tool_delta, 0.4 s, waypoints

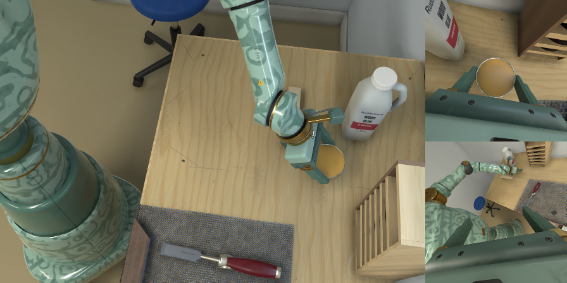R -261 407 107, 42 64 64, 51 42 -75, 110. L 234 899 394, 59 79 -16, -25 0 -97, 79. Camera 964, -1 90 44, 100 1 0

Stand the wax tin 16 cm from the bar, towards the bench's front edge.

R500499500500500500500 L400442396501501497490
